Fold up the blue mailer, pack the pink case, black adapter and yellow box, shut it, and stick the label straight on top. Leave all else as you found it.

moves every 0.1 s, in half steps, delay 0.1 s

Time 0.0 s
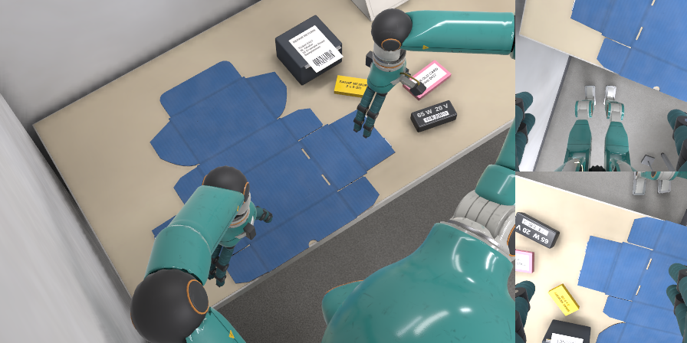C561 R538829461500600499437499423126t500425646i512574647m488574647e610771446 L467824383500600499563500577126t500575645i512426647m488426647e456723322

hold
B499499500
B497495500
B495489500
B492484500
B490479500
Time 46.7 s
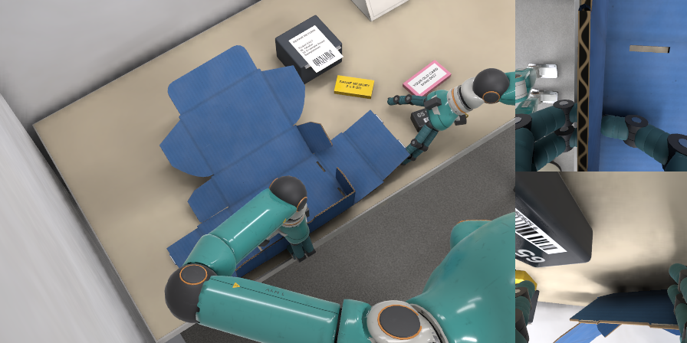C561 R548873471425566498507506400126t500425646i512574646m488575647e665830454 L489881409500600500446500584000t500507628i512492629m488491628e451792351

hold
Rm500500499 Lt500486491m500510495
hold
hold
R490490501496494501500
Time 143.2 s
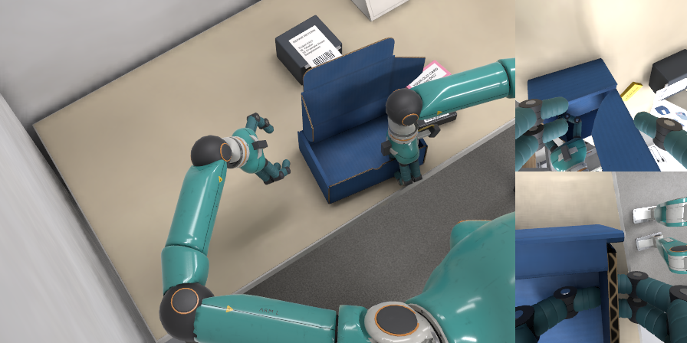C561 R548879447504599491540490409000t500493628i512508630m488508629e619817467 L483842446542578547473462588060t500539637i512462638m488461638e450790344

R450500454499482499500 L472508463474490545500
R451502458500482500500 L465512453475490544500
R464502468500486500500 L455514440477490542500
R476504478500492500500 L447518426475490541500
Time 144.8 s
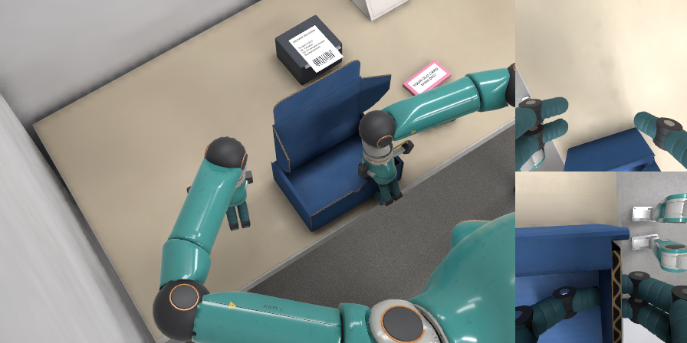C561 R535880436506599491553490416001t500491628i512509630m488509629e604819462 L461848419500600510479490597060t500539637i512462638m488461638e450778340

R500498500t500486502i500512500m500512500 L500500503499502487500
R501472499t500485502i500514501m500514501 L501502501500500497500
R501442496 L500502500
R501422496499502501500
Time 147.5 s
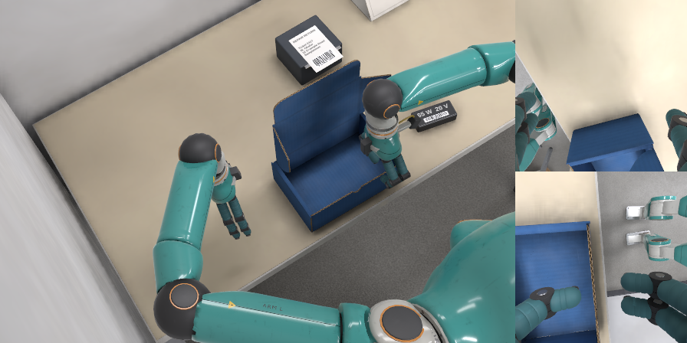C561 R535852435505599491551489415034t500474630i512525631m488525630e603804466 L461848420515599509480494598126t500575646i512428647m488428647e450780341

Rt500498502i500502502m500502502
Rt500488511i500512511m500512511
Rt500471517i500530517m500530517
Rt500462513i500537513m500537514
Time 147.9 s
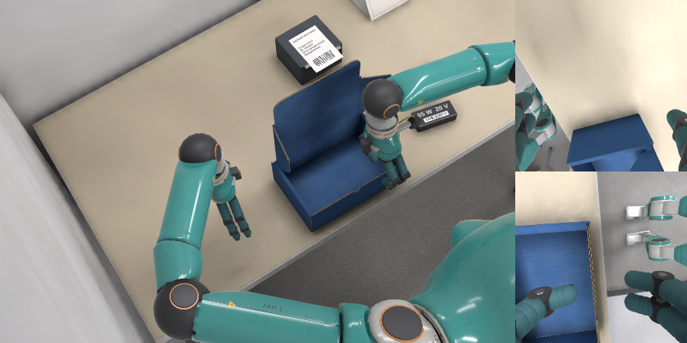C561 R535852435505599491551489415049t500466637i512533638m488533638e603804466 L461848420515599509480494598126t500575645i512426646m488426647e450780341

Rt500468505i500531505m500531506
Rt500480499
Rt500489498i500511498m500510498
Ri500506499
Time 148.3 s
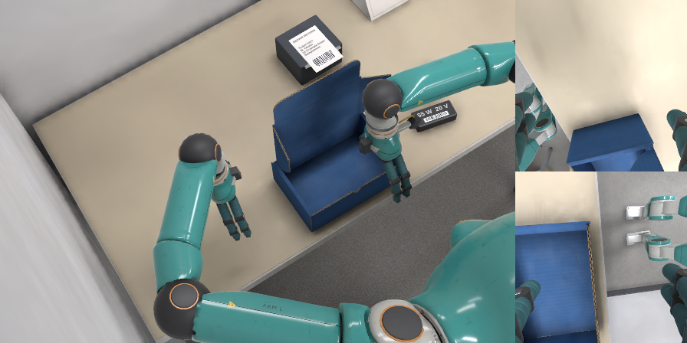C561 R535852435505599491551489415121t500430647i512568648m488568648e603804466 L461848420515599509480494598126t500575645i512426646m488426647e450780341

Rm500504499
hold
R504500504500496500500
R524498527506478503500
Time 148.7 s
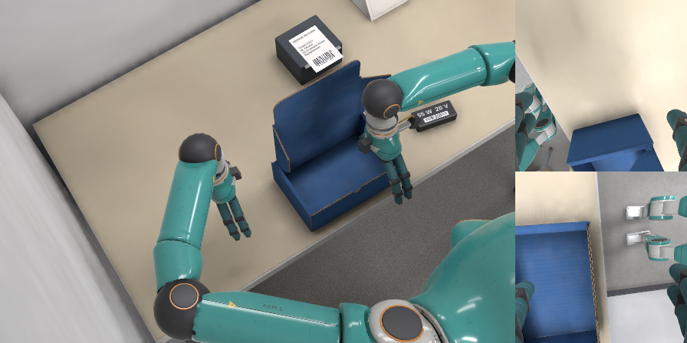C561 R535852435505599491552489415126t500425645i512574646m488574646e603804466 L461848420515599509480494598126t500575645i512426646m488426647e450780341

R547498551513460507500
R560498564514452509500
R560498564514450509500
R560498564514450509500
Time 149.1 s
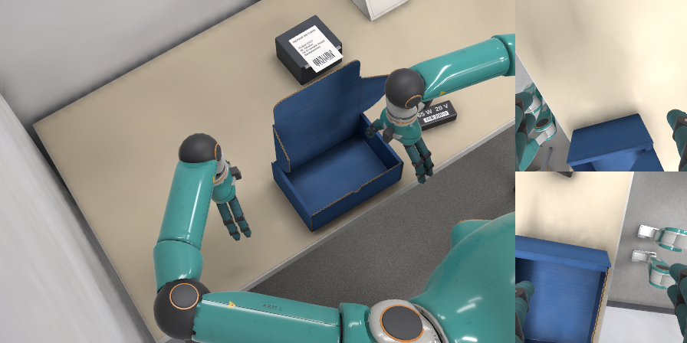C561 R545852446502600500574499433126t500425645i512574646m488574646e614802469 L461848420515599509480494598126t500575645i512426646m488426647e450780341

R560500564514450509500
R559500566513450507500
R557502567513450507500
R549506570511448503500
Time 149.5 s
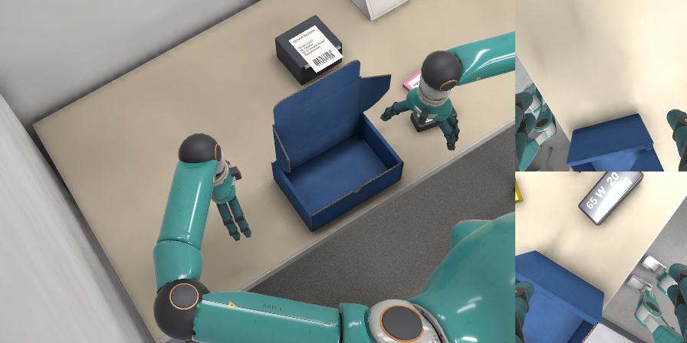C561 R556852459494600508592508461126t500425645i512574646m488574646e633799471 L461848420515599509480494598126t500575645i512426646m488426647e450780341

R540512573510448496500
R532516575507448493500 L500500500
R526520581509448492500
R519522585507448490500
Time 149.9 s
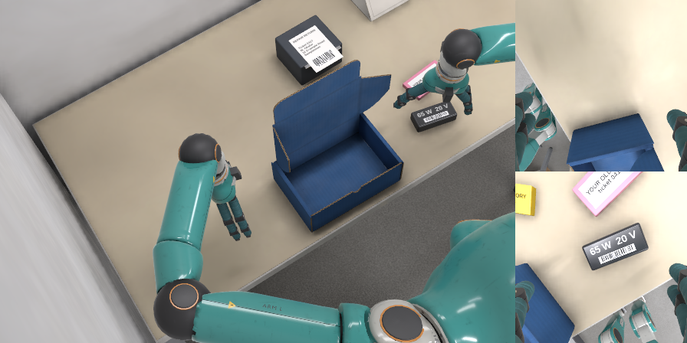C561 R566855477491599512600509504126t500425645i512574646m488574646e646797470 L461848420515599509480494598126t500575645i512426646m488426647e450780341

R514522589506448492500
R512520589506448492500
R513522588507448493500
R509518575506456494500
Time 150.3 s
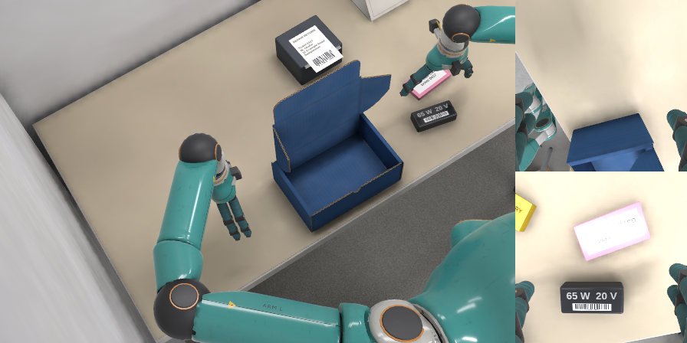C561 R569860496493599512591501542126t500425645i512574646m488574646e647798470 L461848420515599509480494598126t500575645i512426646m488426647e450780341

R508514557506466494500
R504506530504482496500
R501502510501494499500
hold
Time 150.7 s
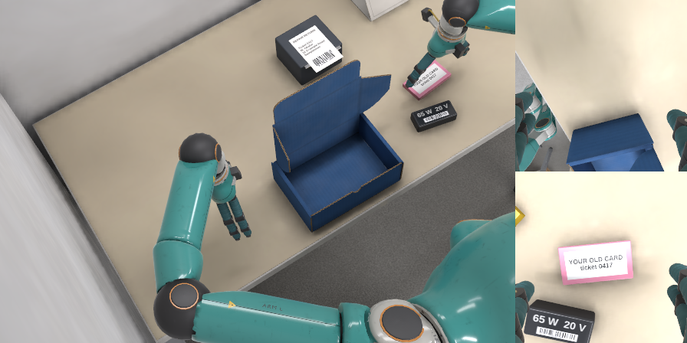C561 R571862506493599513580497560126t500425645i512574646m488574646e644799470 L461848420515599509480494598126t500575645i512426646m488426647e450780341

hold
R491536503500496500500t500505500i500495500m500495500
R483570508500494500500t500506500
R484576507500494500500t500505500i500495500m500495500
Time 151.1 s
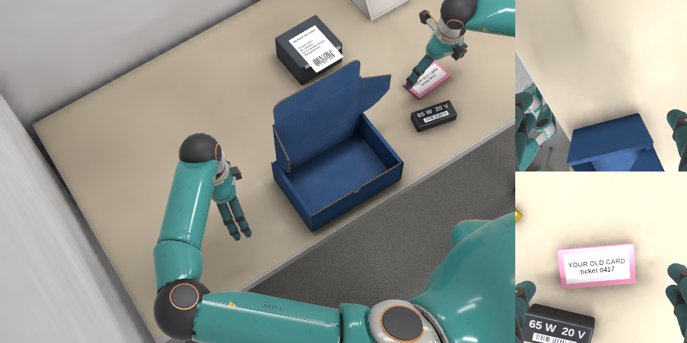C561 R569867507493599513579498561126t500428645i512571647m488571647e644800470 L461848420515599509480494598126t500575645i512426646m488426647e450780341

R490552504t500501500i500499500m500499500
R497526500t500505502i500496501m500496501
R501508499t500500501i500499500m500499500
Rt500505501i500495501m500495501
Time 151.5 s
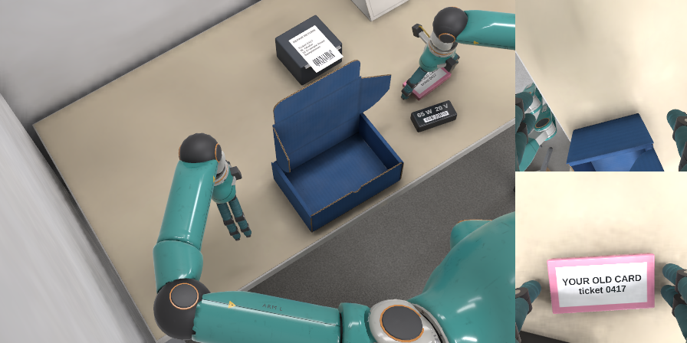C561 R567877507492599513578498563117t500432646i512567647m488567647e640806470 L461848420515599509480494598126t500575645i512426646m488426647e450780341

Rt500500499i500500499m500500499
Rt500502500i500498500m500498500
R500502500t500504499i500495499m500495499
R500506500t500510500i500489500m500489500
Rt500510500i500489500m500489500
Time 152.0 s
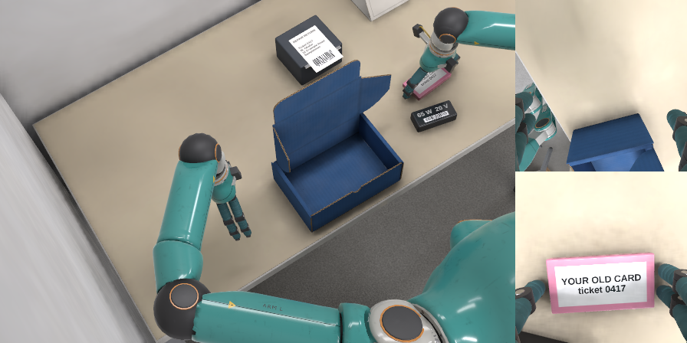C561 R568877507492599513578498563107t500437646i512561647m488561647e640806470 L461848420515599509480494598126t500575645i512426646m488426647e450780341

Rt500509500i500495500m500496500
Rt500500501i500499500m500499500
Rt500504502i500495501m500495501
Rt500510502i500491501m500491501
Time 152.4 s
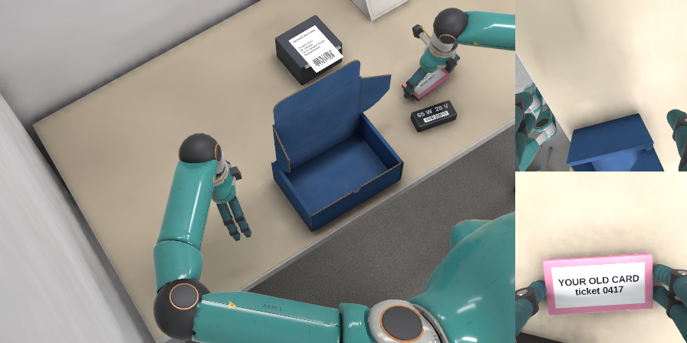C561 R568877507492599513578498563101t500439646i512557646m488557646e640806470 L461848420515599509480494598126t500575645i512426646m488426647e450780341

Rt500512501i500491501m500491501
Rt500515501i500489501m500489501
hold
Rm500488501
Ri500488501
R499498499
R499474499
R497446494
